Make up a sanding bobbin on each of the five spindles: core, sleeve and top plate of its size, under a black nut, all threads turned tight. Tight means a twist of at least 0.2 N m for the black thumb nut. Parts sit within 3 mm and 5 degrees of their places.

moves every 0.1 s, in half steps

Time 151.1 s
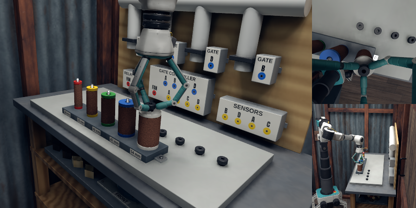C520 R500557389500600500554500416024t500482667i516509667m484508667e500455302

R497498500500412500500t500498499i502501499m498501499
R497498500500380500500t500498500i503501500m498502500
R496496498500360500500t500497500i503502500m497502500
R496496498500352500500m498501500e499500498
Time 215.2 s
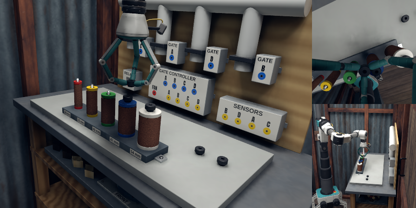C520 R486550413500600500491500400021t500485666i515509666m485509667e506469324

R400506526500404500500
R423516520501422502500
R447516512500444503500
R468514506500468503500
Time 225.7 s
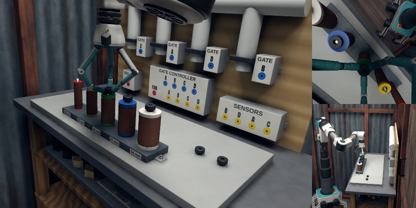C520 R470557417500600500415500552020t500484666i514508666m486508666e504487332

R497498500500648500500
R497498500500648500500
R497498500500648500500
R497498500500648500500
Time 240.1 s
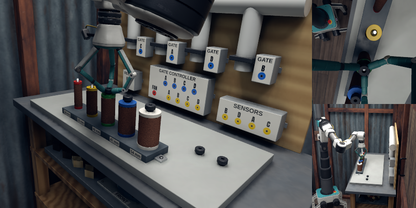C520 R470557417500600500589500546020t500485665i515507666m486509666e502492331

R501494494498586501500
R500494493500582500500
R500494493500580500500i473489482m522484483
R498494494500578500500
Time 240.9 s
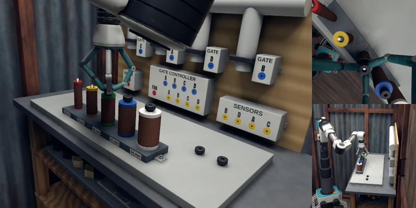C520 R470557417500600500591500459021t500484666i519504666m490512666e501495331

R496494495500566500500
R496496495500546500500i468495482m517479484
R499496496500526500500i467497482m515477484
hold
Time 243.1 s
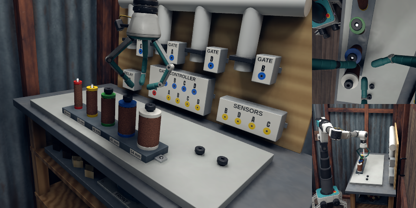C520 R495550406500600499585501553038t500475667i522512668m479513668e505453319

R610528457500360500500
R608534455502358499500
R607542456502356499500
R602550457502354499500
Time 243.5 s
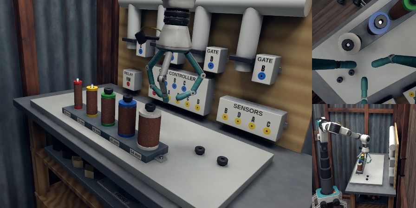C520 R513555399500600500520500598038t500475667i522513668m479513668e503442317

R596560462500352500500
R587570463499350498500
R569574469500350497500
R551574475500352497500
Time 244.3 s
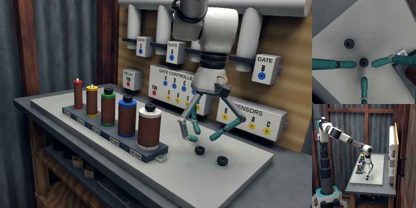C520 R534576392500600500404500529038t500475667i523513668m479513668e505454318

R497506500
R497500500500496500500
hold
hold
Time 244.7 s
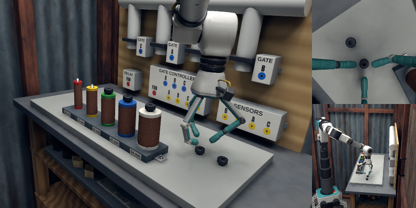C520 R534577392500600500403500523038t500475667i523513668m479513668e505455318

hold
R496510498
R496524498
R498538497
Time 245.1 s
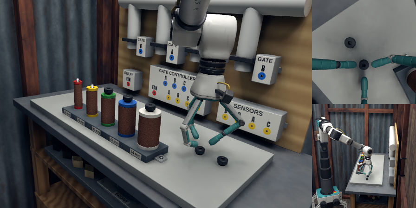C520 R533580392500600500403500523038t500475667i523513668m479513668e505457318

R498538497
R499530498
R496520498
hold
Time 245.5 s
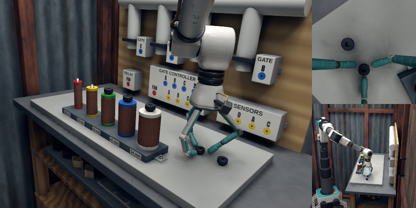C520 R534585391500600500403500523038t500475667i523513668m479513668e505462318

hold
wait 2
Rt500505501i495498500m504497500
hold
Rt500505500i495498500m504497500
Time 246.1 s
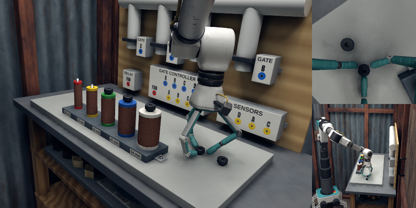C520 R534585391500600500403500523031t500479668i519511668m481511668e505462318

Rt500506500i496497500m504497500
R497498500t500506500i496497500m504497500
Rt500505500i496497500m505497500
Rt500501498i498499498m502499498
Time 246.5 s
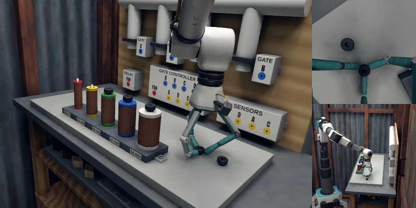C520 R534585391500600500403500523023t500484668i516509668m484509668e505463318

Rt500504497i495497497m505497497
Rt500506495i492496495m507495495
hold
R496490498500496500500t500506497
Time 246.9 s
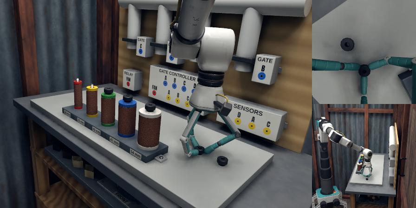C520 R534586391500600500403500523021t500484666i515509667m485509667e505463318

R493480500500488500500m507496496
R485464506500470500500t500505498
R471444514502448499500
R451428524502428499500
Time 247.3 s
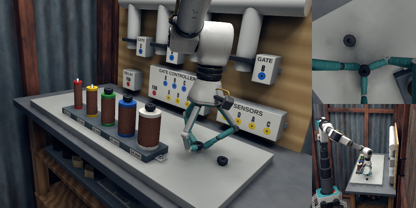C520 R532583392500600500401500514021t500484666i515509667m485509667e505459318

R429416532500418500500
R412414540500416500500
R404418546500416500500
R398424550500416500500
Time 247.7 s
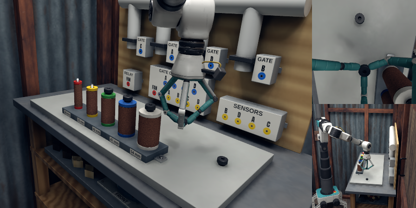C520 R519568399500600500407501463021t500484666i515509667m485509667e504452318

R394430551500416500500
R392436552500416500500
R389442552498416501500
R389446555498414501500
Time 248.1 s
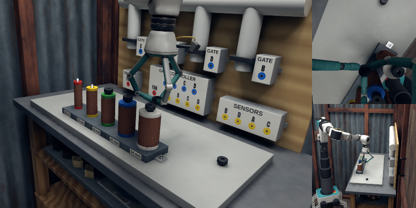C520 R502557407501600500436501423021t500484666i515509667m485509667e505459319

R387452556500414500500
R385458557501416502500
R384464558500416500500
R379474559500416500500e481606596
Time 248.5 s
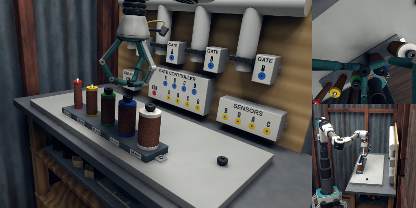C520 R483550417500600501479501402021t500484666i515509667m485509667e504484328

R378484560500414500500e484568603
R384496558500416500500e493526595
R395508550500416500500e494508586
R415516540500424500500e497496567
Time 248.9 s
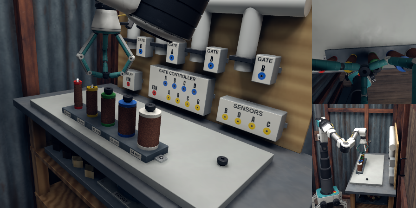C520 R464549427500600500528500404021t500484666i515509667m485509667e501494345

R437522529500436500500e496498548
R457518519501456502500
R474512509501474502500
R485506503
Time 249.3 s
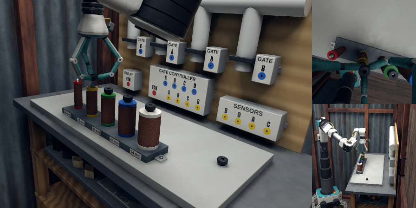C520 R456552431500600500556500417021t500484666i515509667m485509667e500494353

hold
hold
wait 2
R497500500
R496506501
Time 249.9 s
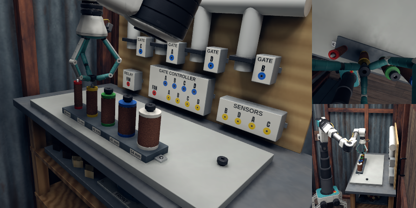C520 R455553432499600500557501418021t500484666i515509667m485509667e500495353

R496510501
R496514501
R497514500
R497512500
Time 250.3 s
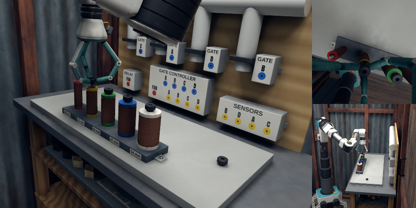C520 R455555432499600500557501418021t500484666i515509667m485509667e500496353

R499508498
R497504500500504500500
R499502498500522500500
R497500500500548500500
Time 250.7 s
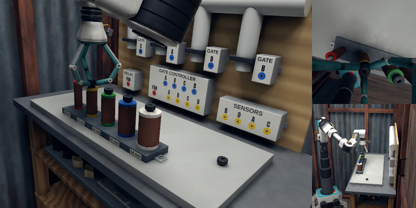C520 R455557432499600500555501416021t500484667i515509667m485509667e500496353

R499498498500588500500
R498498497500620500500
R498498497500640500500
R498498497500648500500
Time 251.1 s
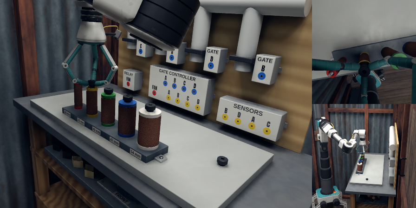C520 R455557432500600501499501400021t500484667i515508667m485509667e499498352

R498498497500652500500
R498498497500652500500e496508495
R498498497498652501500e500500497
R496496498498652501500
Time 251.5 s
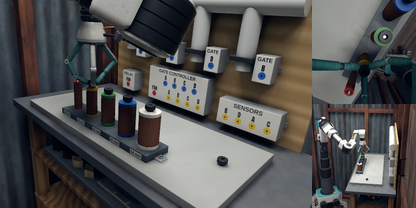C520 R455557432500600501423500436021t500484667i515508666m485509667e498501352

R496496498500652500500
R496498498500652500500e502496496
R496498498500652500500
R497496500500654500500
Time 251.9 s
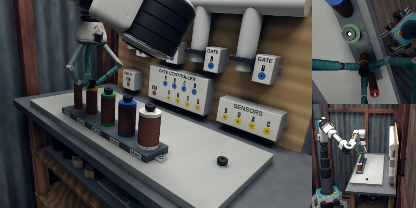C520 R455557431500600500402500517021t500484667i515508667m485509667e498501352

R497498500500654500500t500504498m507494496e503490498
R497496500500652500500
R497496500500652500500
R497498500500652500500e502496496
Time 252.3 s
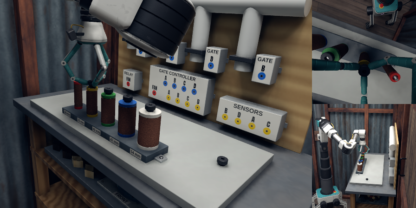C520 R455557431500600500450500587021t500484667i515508667m486508667e498501352

R497498500500652500500e506490495
R499496498500652500500
R497496500500652500500
R497496500500654500500e502496493
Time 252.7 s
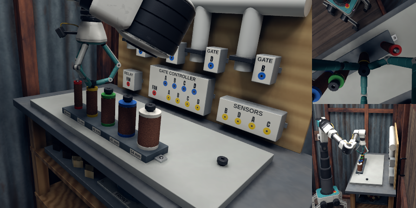C520 R455557431500600500534500594021t500483667i515508667m486508667e498501353

R499496498500654500500
R499496498500652500500e504494492
R499498498500652500500e503498490
R499496498500652500500e507490492
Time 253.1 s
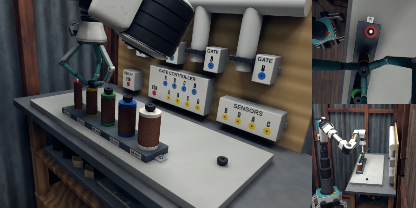C520 R455557431500600500594500534021t500483667i515508667m486508667e498501352

R499496498500652500500
R497496500500644500500
R497496500500604500500
R497496500500558500500
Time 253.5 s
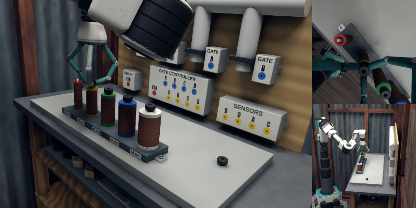C520 R455557431499600500590500456021t500483667i515508667m485508667e497502352

hold
hold
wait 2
Rt500503499i496499498m503498498
R499496498502494499500t500499500i499500500m501500500
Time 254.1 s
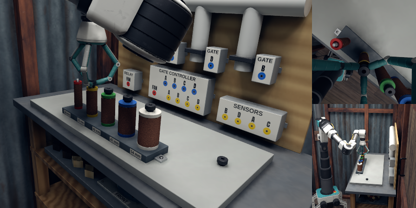C520 R455557431499600500585500448021t500483667i515508667m485508667e497503352

R499496498502476499500i501500500m499500500
R498496497500452500500t500498500i502501500m499500500
R496498498500414500500t500498500m499501500
R497498500500384500500t500498500i502501500m498502500
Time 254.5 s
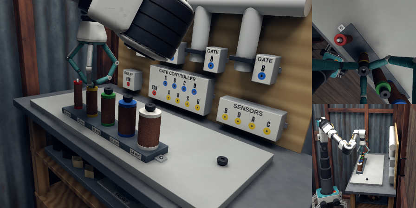C520 R455557431500600500595500468026t500480668i517509667m483509667e498502352

R497498500500362500500t500497500i503502500m497502500
R497496500500354500500
R496496498500352500500m499501500e512472496
R496496498500352500500i501501500
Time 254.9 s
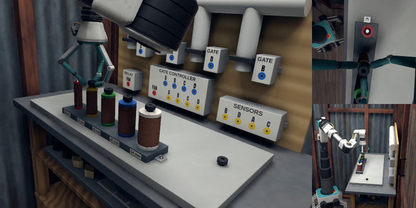C520 R455557432500600500588500547032t500478668i519511667m480511668e499498353

R498496497500352500500m500501500
R497498500500350500500
R497498500500350500500
R497498500500350500500
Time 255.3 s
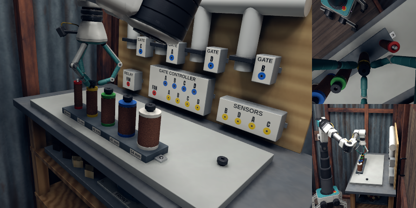C520 R455557431500600500523501597033t500477668i520511667m481511668e500495353

R497498500500352500500
R496498498502352499500
R497496500502352499500
R498496497500350500500
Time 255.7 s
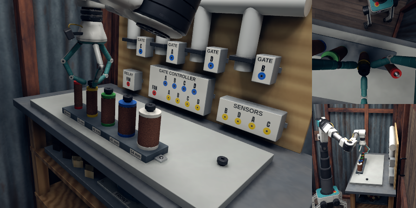C520 R455557432500600500451500587033t500477668i520511667m481511668e501493353

R499496498500350500500
R497498500500352500500
R497498500500352500500
R496498498500352500500e508480494
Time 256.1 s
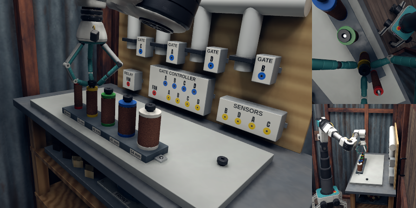C520 R455557432500600500402500520033t500477668i520511667m481511668e502491353

R496498498502350499500
R496498498502350499500
R497498500502352499500
R498498497500352500500
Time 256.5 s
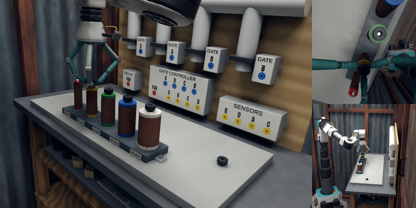C520 R455557431500600500427500431033t500477668i520511667m481511668e502488353

R499496498500352500500
R497496500500350500500
R497496500502350499500
R497498500502358499500
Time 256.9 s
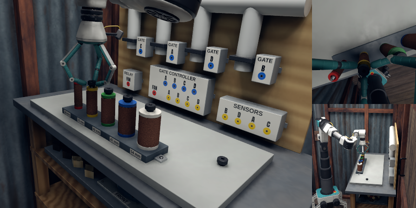C520 R455557431500600500504500400033t500477668i520511667m481511668e503487353

R497498500502400499500
R498498497500446500500
hold
hold
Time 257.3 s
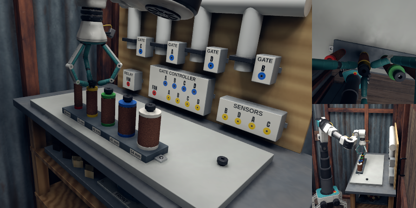C520 R455557431500600500547500412033t500477668i520511667m481511668e503486353

hold
hold
R497498500t500505500i496498500m504497500
R497498500500502500500
R497498500500504500500t500505500i496498500m504497500
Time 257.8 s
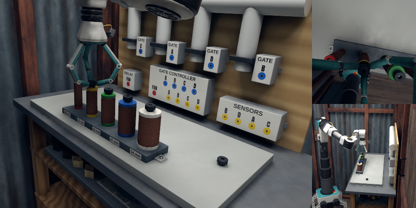C520 R455557431499600500546500411025t500482668i517509667m484509668e503486353

R497498500500512500500t500501500i496498500m505498500
R497498500500528500500i496498501m500500499
R497498500500552500500i500500501m501500499
R497498500500586500500t500505497i496498497m505496496e501498494
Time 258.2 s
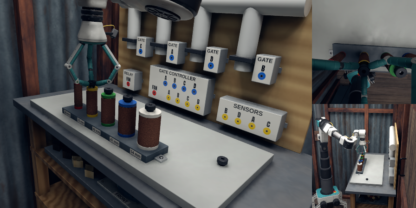C520 R455557432499600500529500404023t500482668i515508668m484510668e503486353

R496498498500616500500t500509495i492496494m510493495
R496496498499638498500i491496494
R496496498499646498500
R497496500500648500500t500509496i490495495m510493495
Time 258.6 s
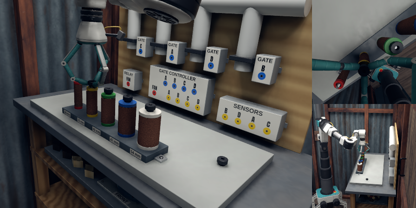C520 R455557431500600500455500411020t500484667i515508667m486509667e503487353

R497496500500648500500t500510495i488494494m511492494
R497496500500648500500i487494493m512491493
R497496500500648500500
R497496500500648500500
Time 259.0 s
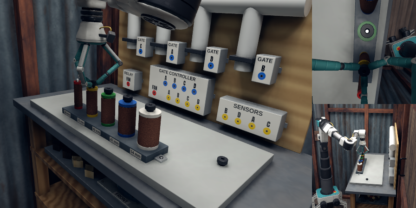C520 R455557431500600500403500475020t500484666i514508667m486509667e502490353

R497496500500648500500t500510495i487493492e499504496
R497496500500650500500
R497496500499650498500
R497496500499648498500
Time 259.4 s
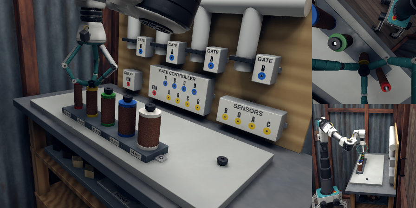C520 R455557431500600500418500557020t500484667i514508667m486509667e502491353

R497496500500648500500
R497496500500648500500
R497496500500648500500
R497496500500648500500
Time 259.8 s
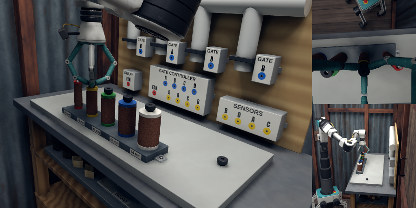C520 R455557431500600500488500599020t500484667i514508667m486509667e500494353

R497496500500648500500
R499496498500650500500
R499496498500650500500e498508491
R499496498500648500500
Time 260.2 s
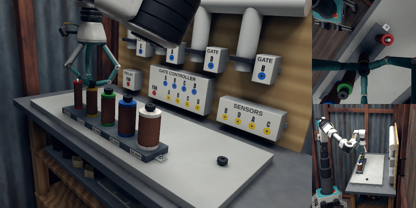C520 R455557431500600500567500574020t500484667i514508667m486509667e499497353

R499496498500648500500
R499496498500648500500
R499496498500648500500
R499496498500648500500
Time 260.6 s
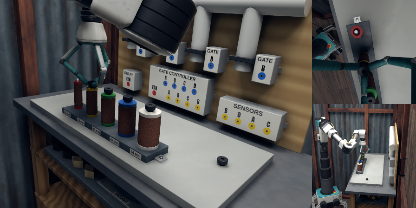C520 R455557431500600500599500510020t500484667i514508667m486509667e498500353

R499496498500640500500t500510495i486494491m512491493
R499496498500602500500
R499496498500556500500
Rt500506497i491496494m508494495
